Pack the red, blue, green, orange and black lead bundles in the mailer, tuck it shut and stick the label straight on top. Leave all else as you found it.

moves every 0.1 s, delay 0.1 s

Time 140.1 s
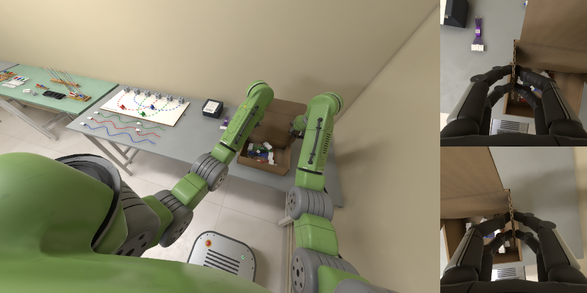C554 R592631368518590539590500457000t518492645i518505645m482508645r482494645e564613279 L539631386507590542598500482000t518506646i518493646m482492646r482505646e492608303 E519553

R494504489509500497500 L497504488509500497500
R494506485513499496500 L496506485512501496500
R494508484514499495500 L496508484514501495500
R494509485514498495500 L496509484514501495500
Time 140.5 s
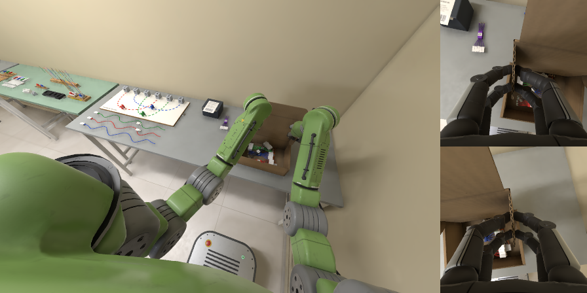C554 R590633363523581553590503457000t518492645i518505645m482507644r482494645e561624267 L537633381512581557598498483000t518506646i518493646m482492645r482506646e486619293 E519553

R495510486514498495500 L495511485514502496500
R496512487514498494500 L495512486515503496500
R496513488514498494500 L496513487515503496500
R496513488514497494500 L496513488514503497500
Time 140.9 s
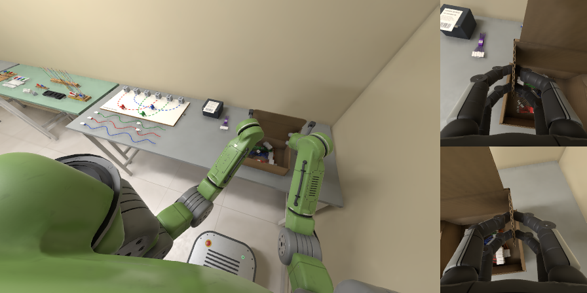C554 R589637358527567569591505460000t518492645i518505646m482507644r482494645e557635250 L535637376519566572598495479000t518506646i518493646m482493645r482506646e477631280 E519553

R496514488514497494500 L496514489515503497500
R497515489514497494500 L496515489515503497500
R497516490514497493500 L496515490515503497500
R498516491513497492500 L496516491515503498500
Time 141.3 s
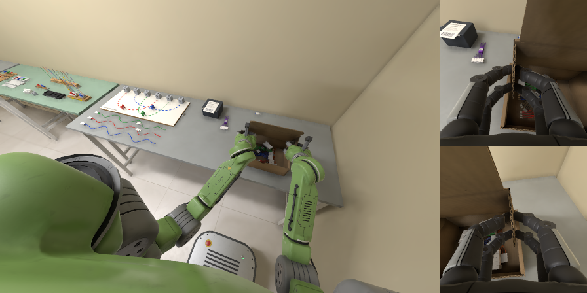C554 R588643354529548583593505464000t518492645i518505646m482507644r482494645e553641233 L534643372524548584597496475000t518506646i518493646m482493645r482506646e467638268 E519553

R498517491513497492500 L496516492515503498500
R499517492513497493500 L496516493515503498500
R499516493512497493500 L497515494514503499500
R499514495510497493500 L498513495512503500500
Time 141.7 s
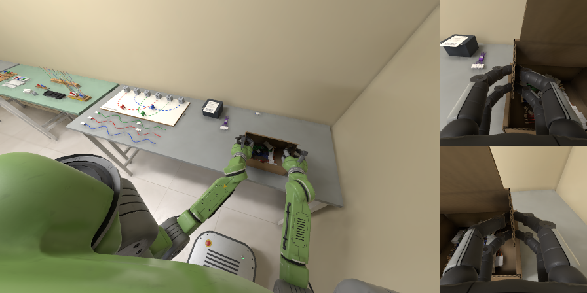C554 R588648351529529591595501469000t518492645i518505646m482507644r482494645e550643221 L532649370528529591596499470000t518506646i518493646m482493645r482506646e459642260 E519553

R500510496506498495500 L499509496508503500500
hold
R500502499501500499500
hold
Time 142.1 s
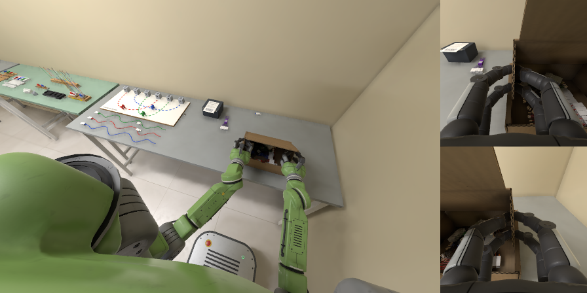C554 R588650350529523593596499470000t518492645i518506646m482506644r482493646e549644218 L532651369531522592595501468000t518506646i518493646m482493645r482506646e457643258 E519553

hold
Lt500492496i500512495m500512495r500489495
Rt500513493i500479488m500482491 Lt500501500i500501500m500501500r500499500
Li500499500m500499500r500501500
Lt500501500i500499500m500498500r500501500
Lt500502499i500498499m500498499r500502499
L500500500t500503499i500498499m500498499r500502499
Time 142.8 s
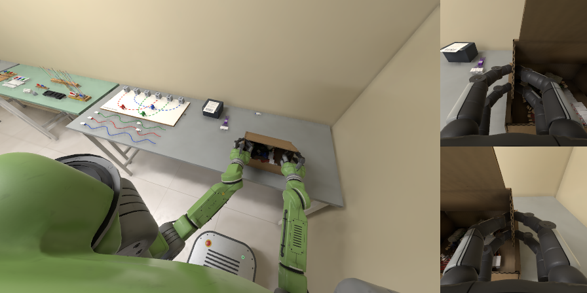C554 R588650351529522593595499470000t518492645i518506646m482506644r482493646e549644218 L532651369531522592595501468002t518508647i518490647m482490646r482508646e457643258 E519553

Lt500509500i500492500m500491500r500509500
Lt500510501i500490500m500489501r500510501
Li500493501m500492501
Lm500498500
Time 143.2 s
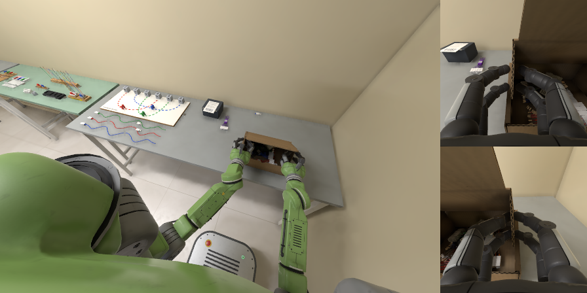C554 R588650350529522593595499470000t518492645i518506646m482506644r482493646e549644218 L532651369531522592595502468018t518517647i518483646m482481646r482516646e457643258 E519553

Lm500501500r500502500
hold
L499499497t500504500i500496500m500497501r500505500
L497498492
L495496484m500496500
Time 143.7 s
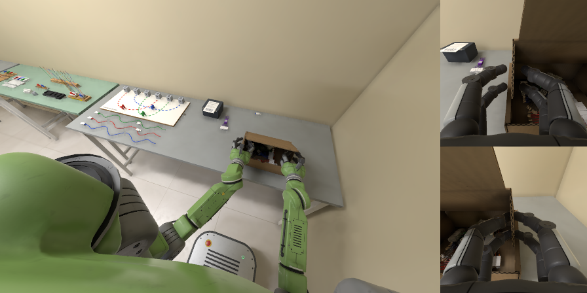C554 R588650350529522593595499470000t518492645i518506646m482506644r482493646e549644218 L532651368531523592595502468025t518521647i518479647m482480647r482520647e456643257 E519553

L492493476m500498500
L490493473
L491493475
L493491479501502501500
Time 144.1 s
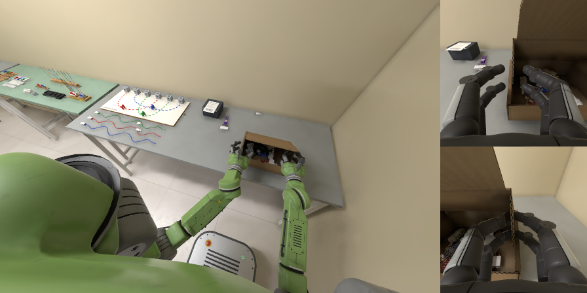C554 R588650351529522593596499470000t518492645i518506646m482506644r482493646e549644218 L528648358531523592595502468030t518523647i518477647m482477647r482523647e448642252 E519553

L494488483502505503500
L493483484503508505500
L493477483504512507500
L493474482505514509500
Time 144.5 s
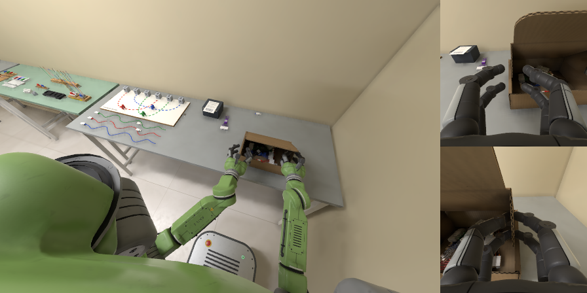C554 R588651351529522593596499470000t518492645i518506646m482506644r482493646e549644218 L526642350538522590591508459030t518523647i518477647m482477647r482523647e441639245 E519553

L493474482505514509500
L493475483505514508500
L493474484506514508500
Re500499500 L496474486507514509500e500492483
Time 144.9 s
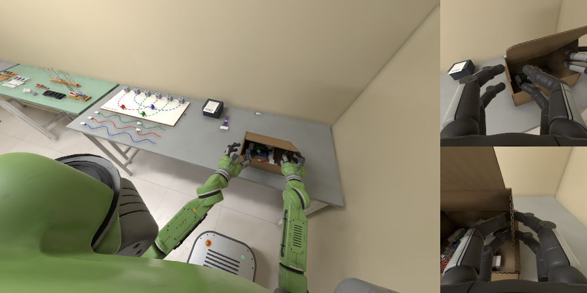C553 R588651351529522593595499470000t518492645i518506646m482506644r482493646e549644219 L523631342554522581578523442030t518523647i518477647m482477647r482523647e436632236 E519553

L501478490509514509500e506498489
L506482494510514508500e510501495
Re500499500 L509485498511513507500e512505501
L511487500512512507500
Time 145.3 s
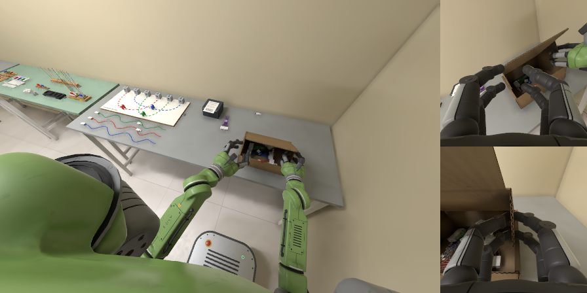C553 R588651351529522593595499470000t518492645i518506646m482506644r482493646e549644219 L524622338567519572561541432030t518523647i518477647m482477647r482523647e440633234 E519553

L511488501512512508500
L510490501511512508500
L508493502509512508500
L506496503508513509500
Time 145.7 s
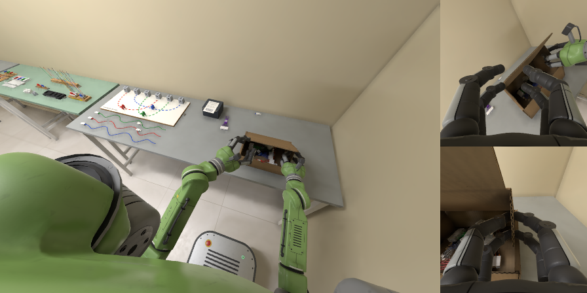C553 R588651351529523593595499470000t518492645i518506646m482506644r482493646e549643218 L529617338577516562543558431030t518523647i518477647m482477647r482523647e446636238 E519553

L504498503507513511500
Ri499478488m499483492r499522488 L503499504506513512500
L503500504505514511500
L504500504505513511500
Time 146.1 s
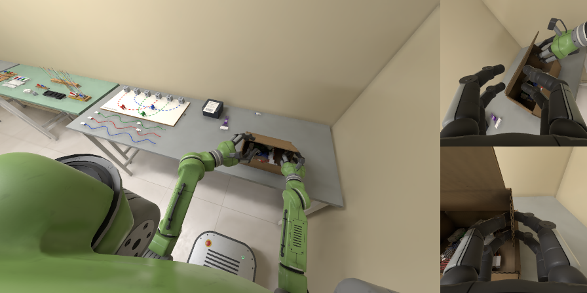C553 R588651351529523593595499470000t518492645i518506646m482507644r482493646e549643218 L531616340584524548519571432030t518523647i518477647m482477647r482523647e454637248 E519553

L504501504505512511500
L503501504505512511500
L503500504505512511500
L503499503504511509500
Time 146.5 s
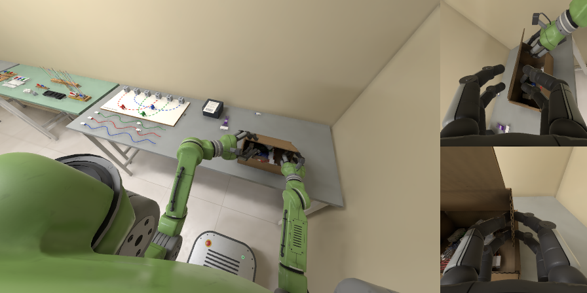C554 R588651350529523593595499470000t518492645i518506646m482507644r482493646e549643218 L532617341587535534494577437030t518523647i518477647m482477647r482523647e458637260 E519553

L502499501503508507500
L500500501502504504500
L500499500
hold
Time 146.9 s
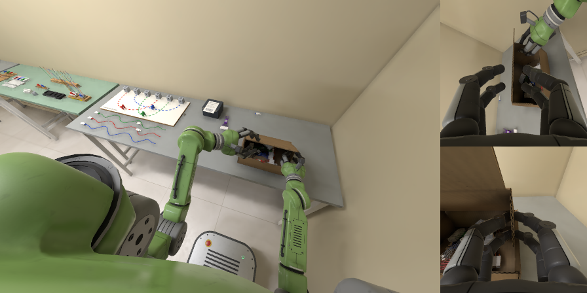C554 R588651350529523593595499470000t518492645i518506646m482507644r482493646e549643218 L533617342587541527481579441030t518523647i518477647m482477647r482523647e460635265 E519553

hold
L500500499
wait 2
L501501500
hold
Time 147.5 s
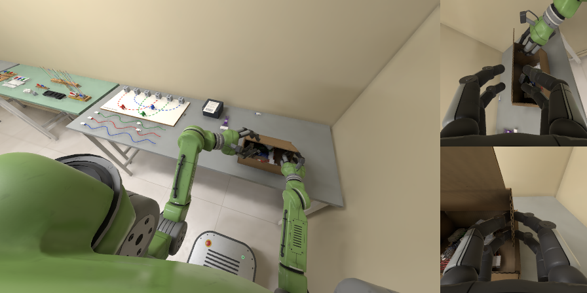C554 R588651350529523593595499470000t518492645i518506646m482507644r482493646e549643218 L533618342587541527481579441030t518523647i518477647m482477647r482523647e460635265 E519553

hold
hold
L505502501500501501500
L511506503t500497500i500504500m500503500r500497500
L519510505t500494500i500506500m500505500r500495500
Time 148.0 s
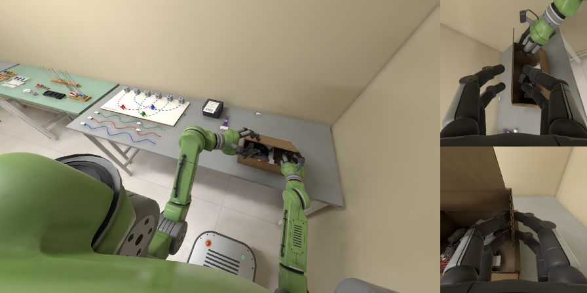C554 R588651351529523593595499470000t518492645i518506646m482507644r482493646e549643218 L535618343587542526480578441030t518523647i518477647m482477647r482523647e460636266 E519553

L524512507501500500500m500505500r500495500
L524511507t500494500i500506500m500505500r500495500
L520509506t500498499i500503499m500502499r500498499
L514506503t500494498i500509497m500508497r500492497
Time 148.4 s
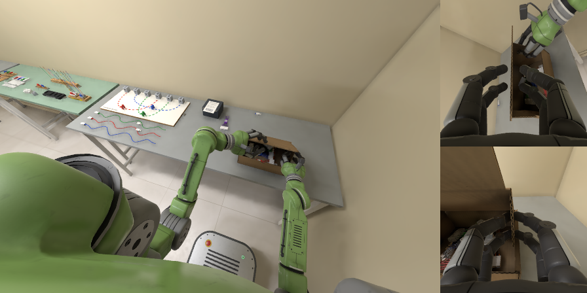C554 R588651350529523593595499470000t518492645i518506646m482507644r482493646e549643218 L545624346587542526480579442016t518516647i518483647m482483647r482517647e463636269 E519553

L508503501t500499500i500501500m500502500r500498500
L503502501t500496499i500506498m500505499r500495499
Lt500492497i500512495m500512496r500489496
Lt500501501i500498501m500499501r500501501
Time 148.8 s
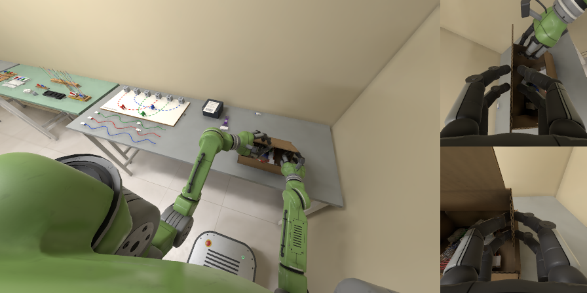C554 R588651350529523593595499470000t518492645i518506646m482507644r482493646e549643218 L548625347587542526480579442008t518512646i518488646m482487645r482513645e463637270 E519553

Rt500511494i499483491m499487494r499517491 Lt500501502m500498502r500502502
Rt500504498i500494497m500496498r500506497 Lt500502501i500499501m500499501r500502501
Rt500499500i500501500m500501500r500499500 Lt500492497i500512496m500512496r500489496
Rt500499500i500501500m500501500r500499500 L500499499t500485493i500523490m500521490r500479490
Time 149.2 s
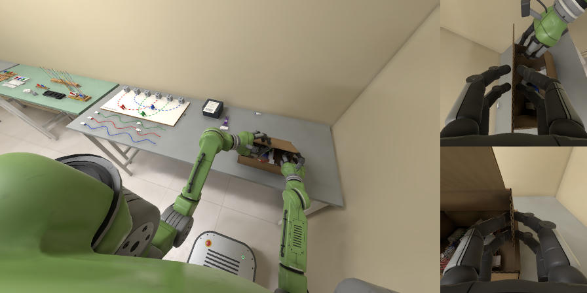C554 R588651350529523593595499470000t518492645i518506646m482507645r482492646e549643218 L548625347587542526480579442007t518511646i518488646m482489646r482512646e463637270 E519553

Rt500498500i500502500m500502500r500499500 Lt500497501i500498501m500497501r500499502
Rt500498500i500502500m500502500r500498500 Lt500499500i500502499m500503499r500499500
Rt500494500i500507500m500506500r500493500 Lt500493497i500511495m500512495r500490496
Rt500493501i500510500m500509501r500491500 Lt500487493i500522488m500523488r500481489
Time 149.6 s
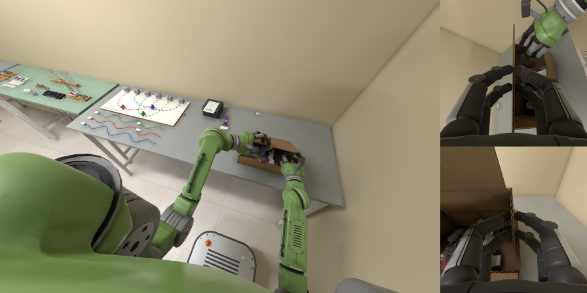C554 R588651350529523593596499470004t518489645i518509646m482509645r482490646e549643218 L548625347587542526480579442000t518508646i518491645m482491645r482508645e463637270 E519553

Rt500494501 Li500521489
Rt500496501m500505502 Lt500488493m500520489
R499499498t500497500i500504500m500504501r500496500 Li500519490
R498498493t500495501i500505501m500506501r500495501
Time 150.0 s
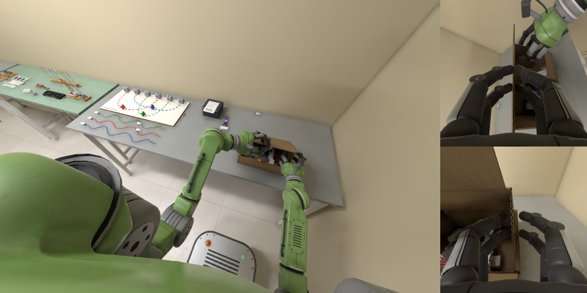C554 R588651350529523593596499470020t518482646i518518646m482518646r482482646e549643218 L548625347587542526480579442000t518507645i518493645m482493645r482507644e463637270 E519553

R496496487t500495500r500495500
R492494477
R489491469i500502500m500502500r500498500
R487486466500500499500t500494500i500507500m500507500r500493500 L499499498501500499500
